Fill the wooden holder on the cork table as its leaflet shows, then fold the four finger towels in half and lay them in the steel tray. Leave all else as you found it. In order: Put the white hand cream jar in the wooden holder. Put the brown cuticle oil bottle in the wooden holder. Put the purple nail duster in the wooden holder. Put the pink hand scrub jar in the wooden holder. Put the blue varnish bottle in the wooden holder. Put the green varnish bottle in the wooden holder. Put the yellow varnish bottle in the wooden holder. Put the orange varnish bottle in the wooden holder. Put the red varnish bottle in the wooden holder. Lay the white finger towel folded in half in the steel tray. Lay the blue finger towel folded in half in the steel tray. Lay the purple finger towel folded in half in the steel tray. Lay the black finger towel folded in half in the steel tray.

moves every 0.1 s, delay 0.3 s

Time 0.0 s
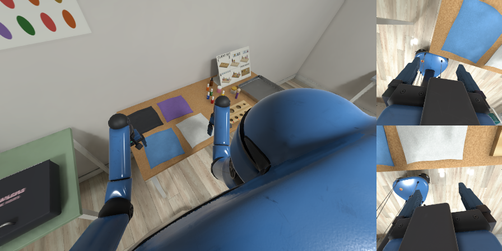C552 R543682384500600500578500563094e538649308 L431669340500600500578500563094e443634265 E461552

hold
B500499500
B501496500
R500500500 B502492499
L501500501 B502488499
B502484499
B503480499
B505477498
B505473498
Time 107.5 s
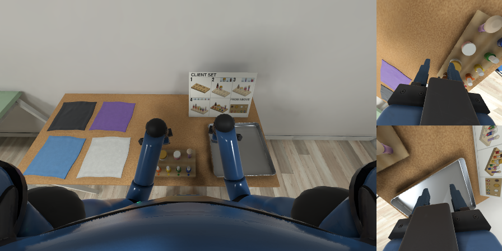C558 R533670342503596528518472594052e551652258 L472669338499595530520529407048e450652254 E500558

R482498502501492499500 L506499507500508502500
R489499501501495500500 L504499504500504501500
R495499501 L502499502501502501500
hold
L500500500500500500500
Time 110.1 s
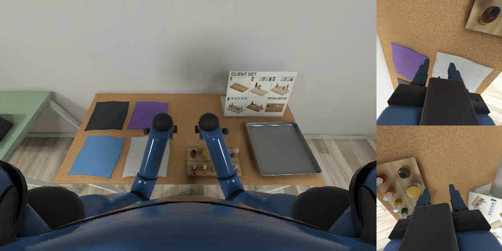C558 R520669344500595531499469595049e545651261 L476669344499595531501531405048e449652259 E500558

B498554499
B499550499
B499546500
B499542500
B499537499
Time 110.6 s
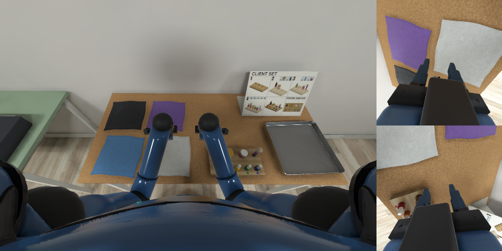C558 R520669344500595531499469595049e549651261 L476669344499595531501531405048e452652259 E500558

B499531499
B499525500
B500520500
B500514500
B500507500
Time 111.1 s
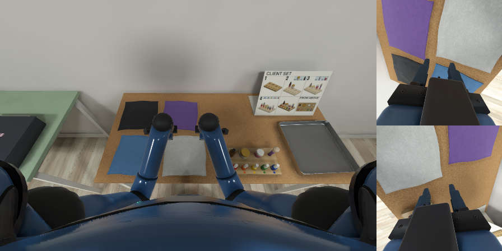C558 R520669344500595531499469595049e549651261 L476669344500595531501531405048e453652259 E500558

hold
hold
hold
hold
hold
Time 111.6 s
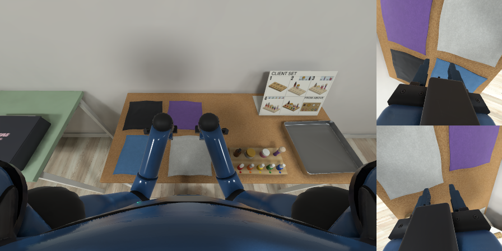C558 R520669344500595531499469595049e549651261 L476669344500595531501531405048e453652259 E500558

hold
hold
hold
hold
R501504497498500500500 L501504497498500500500
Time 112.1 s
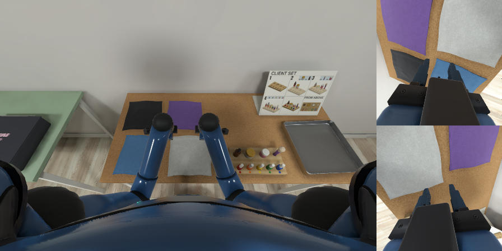C558 R520669344500595531499469595049e549651261 L476669344499595531501531405048e452652260 E500558

R501510493496500500500 L501510493496500500500
R502516489494500500500 L502516489494500500500
R503522486492499500500 L503521485492500500500
R505526483490499500500 L504526482490499500500
R505529480489500500500 L505529480489499500500
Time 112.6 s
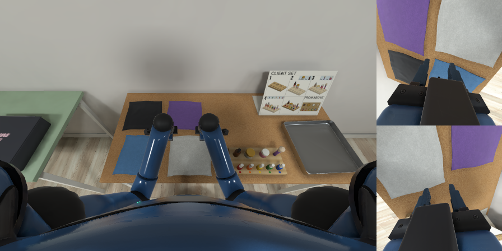C558 R520671343500596528499472596049e549652261 L476671342499596528501528404048e452652259 E500558

R505530480489500500500 L505530480489500500500
R505531481489499500500 L505530481489500499500
R504531485491499500500 L503531484491499499500
R502531489494500500500 L502531489494500500500
R501528494497500500500 L501528494497500500500
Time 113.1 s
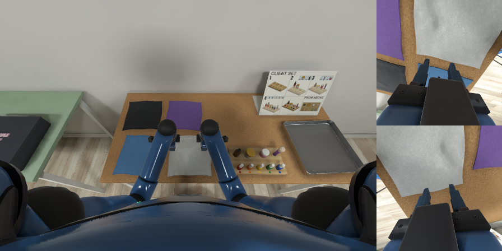C558 R522686333500599510499490599049e551652257 L478686333499599510501510401048e451652256 E500558

R501523498 L501523497
R500516500 L500516499
R500510500 L500510500
R500505500 L500505500
L500501500
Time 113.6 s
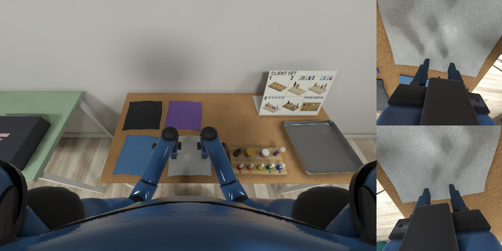C558 R524702328500600500498500600049e552653254 L480702327500600500502500400048e450652254 E500558

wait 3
L500500500
R500500500 L500501500
R500501500 L500503500
R500502500 L500504500
R500502499 L500504500
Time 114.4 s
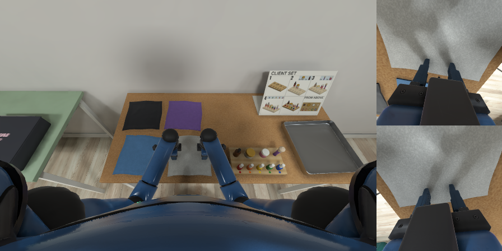C558 R524705328500600500498500600049e552653254 L480705327500600500502500400048e450653253 E500558

L500504500
R500501500 L500505500
R500502500 L500504500
hold
R500502500
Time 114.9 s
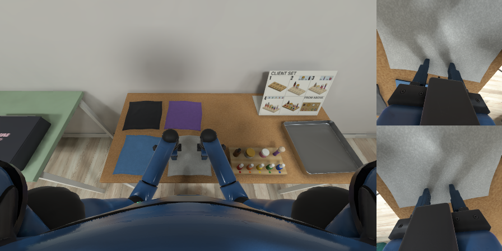C558 R524705328500600501498499600049e552653254 L480706328500600500502500400049e450653254 E500558

R500502500499500500493 L500503500500500500493
hold
hold
hold
hold
L500504500
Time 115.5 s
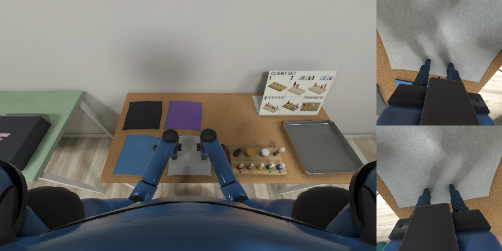C558 R524706328500600500498500600049e552653254 L480706328500600500502500400043e450653254 E500558

R500502500500500500492 L500504500500500500490
L500503500500500500490
hold
L500504500
R500503500500500500492 L500504500499500500493
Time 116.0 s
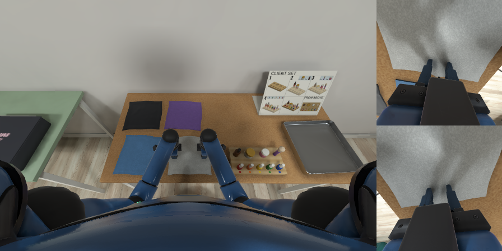C558 R524706329500600500498500600036e552653254 L480706328500600500502500400034e450653254 E500558

hold
R500502500 L500504500500500500500
hold
R500502501499500500492 L499504500500500500490
L499504500500500500490
R500503501500500500492 L500504500500500500493
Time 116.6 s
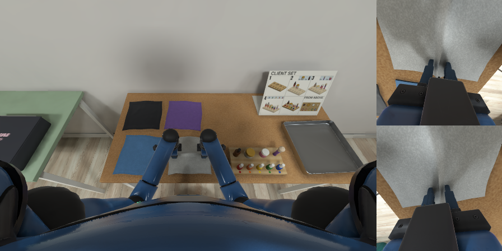C558 R524706328500600501498499600029e552653254 L480706328500600500502500400029e450652254 E500558

hold
R500502500500500500494 L499504500499500500492
hold
R500503500500500500495
R500502500500500500495
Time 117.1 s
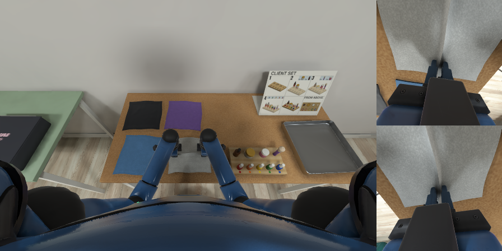C558 R524706329500600500498500600010e552653254 L480706328500600500502500400009e450653254 E500558

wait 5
R501503500 L499505500
hold
L499504500
R500502500
hold
R500503500
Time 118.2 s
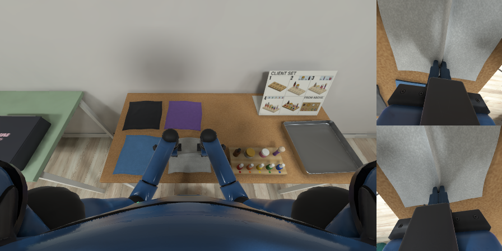C558 R524706329499600501498499600005e552653254 L480706328500600500502500400008e450652254 E500558

hold
hold
hold
L500505500
hold
hold
L499504500
hold
hold
R500502500
L499505500
hold
R501503500
hold
hold
L499504500
hold
L499505500
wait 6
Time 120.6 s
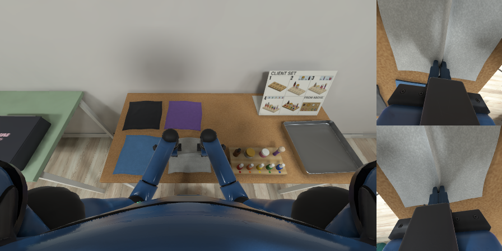C558 R524706329499600501498499600005e552653254 L480706328500600500502500400008e450652254 E500558

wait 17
R500499500 L499500500501500500500
R500494500500500499500 L499496500
R501487500501500499500 L500489500501500500500
R500481500502500500500 L500481499502499500500
R500477499502500500500 L500476499503499500500
R500474500503500499500 L500475499504500500500
R500473501506500499500 L500474500505500501500
R500473502507500500500 L500474501507500501500
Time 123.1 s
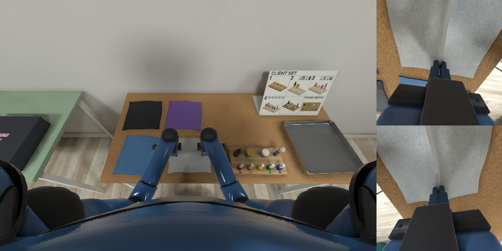C558 R524700328500600502498498600005e553653253 L480701327500600502503502400007e450653252 E500558

R500474502509500500500 L500473502509500500500
R500474503510500500500 L499474503510500500500
R500477507510500500500 L500477507510500500500
R500480513509500500500 L500480511509500500500
R500484519508500500500 L500484518508500500500
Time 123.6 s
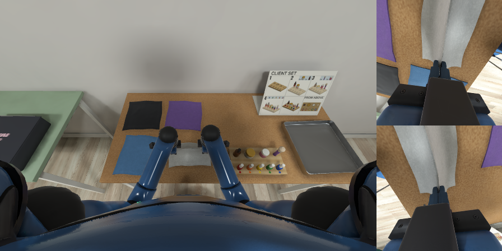C558 R524684329500599516498484599005e553653250 L480685328500599516503516401006e449653249 E500558

R500487524508500500500 L500487524507500501500
R500489527508500500500 L499489526507500501500
R500490527507500500500 L499488527507499500500
R500489526507500500500 L500488526507499500500
R500488525507500500500 L500489525507500500495
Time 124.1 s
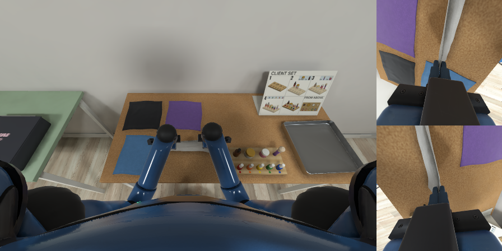C558 R524675338500595531498469595005e552652254 L480675337499595531502531405006e450653253 E500558

R500488526507499500500 L500489526507500500500
R500489526507499500500 L499489525507500500500
R500491522507500500500 L499490522506500501500
R500492518506500501500 L500492518505500501500
R500494512504500500500 L500494512504499500500
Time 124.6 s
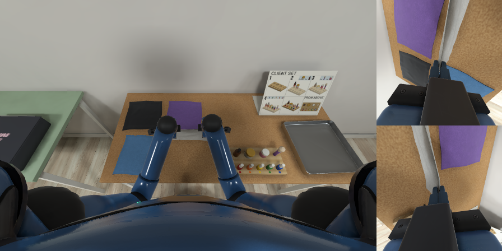C558 R523669352500591542497458591005e550652261 L479670350499591542503542409006e453652259 E500558

R500496507502500500500 L500496507503499500500
R500498503 L500497503502500500500
R500499501
hold
hold
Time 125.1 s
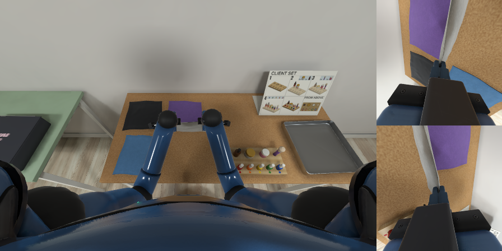C558 R523665360499587549497451587005e548651265 L479666359498587549504549413004e454651263 E500558

hold
hold
hold
hold
hold
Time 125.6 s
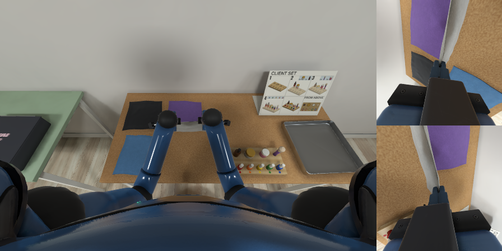C558 R523665361499587549497451587005e548651265 L479666359498587550503550413004e454651263 E500558

hold
hold
hold
hold
hold
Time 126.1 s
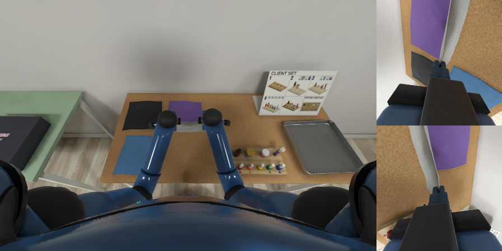C558 R523665361499587549497451587005e548651265 L479666359498587550503550413004e454651263 E500558

hold
hold
hold
hold
hold
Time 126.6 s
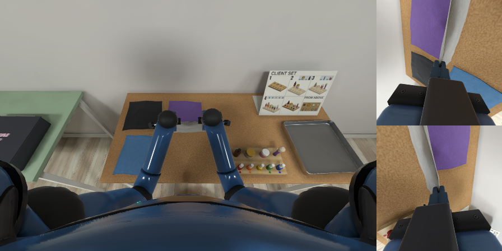C558 R523665361499587549497451587005e548651265 L479666359498587550503550413004e454651263 E500558

hold
hold
hold
B500498500
B500495500
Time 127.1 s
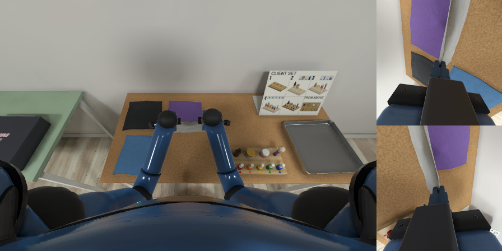C558 R523665361499587549497451587005e548651265 L479666359498587550503550413004e454651263 E500558

L500500500 B500490500
B500485500
B500480500
B500476501
B500471501
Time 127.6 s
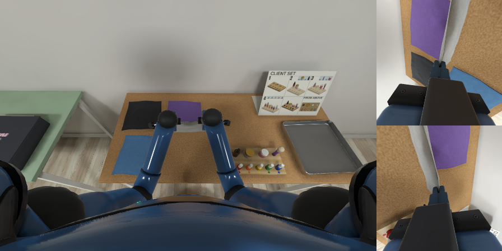C558 R524665361499587549497451587005e549651265 L480666359498587550503550413004e455651263 E500558

B499467500
B499464500
B500460501
B500456501
B499453500
